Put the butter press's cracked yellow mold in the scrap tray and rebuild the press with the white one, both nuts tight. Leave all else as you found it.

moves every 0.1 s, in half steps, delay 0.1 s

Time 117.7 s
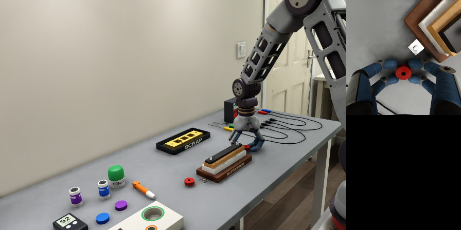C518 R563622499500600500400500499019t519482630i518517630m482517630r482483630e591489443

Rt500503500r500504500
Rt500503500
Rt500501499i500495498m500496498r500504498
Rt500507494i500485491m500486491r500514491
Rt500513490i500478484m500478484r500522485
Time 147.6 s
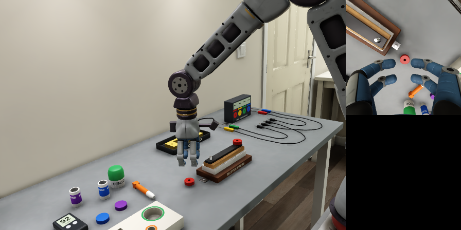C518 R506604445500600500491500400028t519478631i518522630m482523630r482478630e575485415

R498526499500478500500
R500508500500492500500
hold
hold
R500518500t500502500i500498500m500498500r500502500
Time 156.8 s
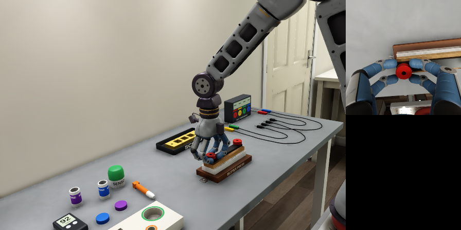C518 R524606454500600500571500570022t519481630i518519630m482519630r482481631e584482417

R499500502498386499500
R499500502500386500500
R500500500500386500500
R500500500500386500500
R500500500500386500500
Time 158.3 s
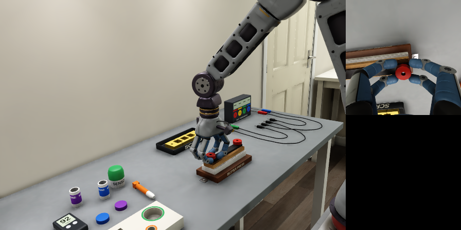C518 R524606455500600500427500431022t519481630i518519630m482518630r482481631e584482417

R500500500500386500500i500499500m500499500r500501500
R500500500500386500500t500504500i500496500m500496500r500505500
R500500500500386500500i500495500m500495500
R500500500500386500500t500504500i500495500m500495500r500505500
R500500500500390500500t500503500i500496500m500496500r500504500
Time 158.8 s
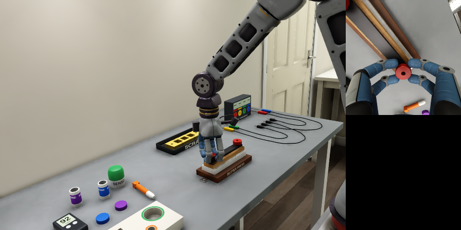C518 R524606455500600500522500402016t519484630i518516631m482516630r482485631e584482417

R500500500500432500500t500503500i500497500
R500500500500488500500t500500499i500497499m500498499r500503499
R500500500500546500500t500505496i500488493m500489494r500512493
R500500500500588500500t500510492i500481487m500482488r500519487
R499500502500608500500t500510494i500484489m500484489r500516489
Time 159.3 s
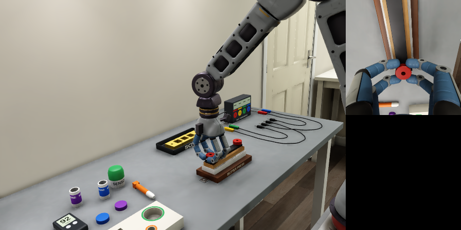C518 R524606455500600500556500417009t519487629i518511630m482511630r482489630e584482417

R499498502500612500500t500508497i500486493m500486493r500515492
R499496502500612500500t500505499i500490496m500490496r500511496
R500496500500612500500t500503499i500492497m500492497r500508497
R502498501500612500500t500502499i500494497m500494497r500506497
R502500501500612500500t500501500i500496498m500496498r500504498
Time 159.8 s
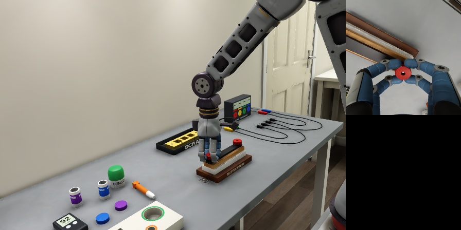C518 R523606455500600500460500408004t519489629i518510630m482509630r482491630e583482417

R502500501500612500500t499500500i500497498m500497498r500503498
R500500500500612500500t500499501i500498499m500498499r500502499
R500500500500614500500i500498499m500498499r500501499
R500500500500614500500i500499499m500498499
R502500501500612500500m500499499r500501499
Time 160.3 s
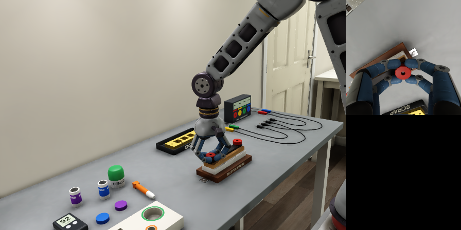C518 R523606455500600500401500486007t519488630i518511630m482510630r482490631e583482417

R502500501500612500500i500499500m500499500
R500500500500612500500t500499501r500501500
R500502500500612500500t500499500i500499500m500499500
R500502500500612500500
R500500500500612500500r500501500
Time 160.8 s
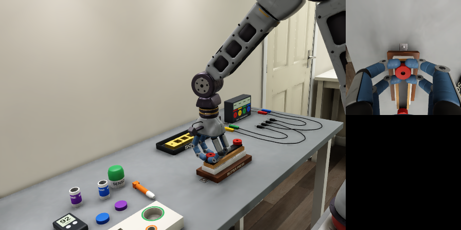C518 R523606455500600500437500577008t519487631i518511631m482510630r482489631e583482417

R500500500500612500500
R500502500500612500500r500501499
R500502500500612500500
R500500500502612501500
R498500499503612499500t500501500i500499499m500498499r500502499
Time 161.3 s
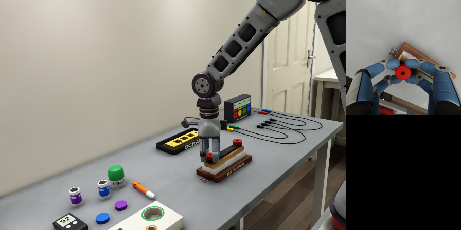C518 R524607455500600500533500594008t519487630i518511631m482510630r482489631e583482417

R498500499500612500500i500498499r500503499
R500500500500614500500
R499500502500614500500r500502499
R499502502500612500500i500499500m500499500r500501500
R499500502500608500500i500501500m500501500r500499500
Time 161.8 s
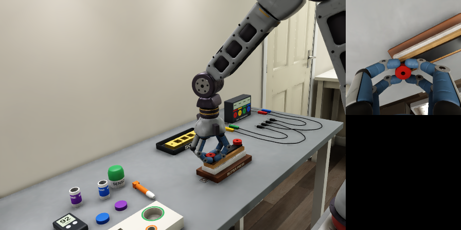C518 R524607455500600500598500521008t519487630i518511630m482510630r482489631e583482417

R499500502500576500500t500499500
Rt500498500i500502500m500501500r500499500
R500500500500506500500m500501500r500498500
Rt500497500i500503500m500503500r500497500
Rt500495500i500507500m500508500r500492500
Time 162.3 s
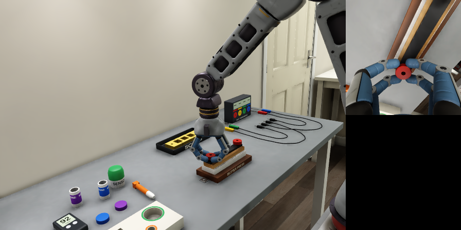C518 R523607455500600500595500468011t519486630i518513631m482512630r482488631e583482417

R499502502500468500500t500496500i500507500m500508500r500492500
R500500500500422500500r500492500
R500500500500394500500i500501500m500502500r500498500
R500500500500386500500r500501500
R500502500500386500500m500499500
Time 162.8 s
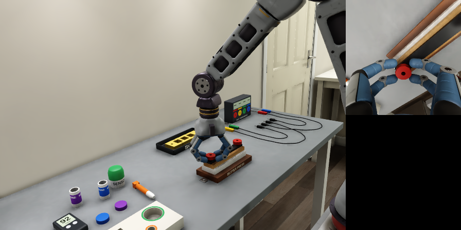C518 R524607455500600500599500513023t519481630i518520631m482520631r482479631e583482417

R500500500500386500500
R500500500500386500500
R500500500500386500500
R500500500500386500500
R500500500500386500500
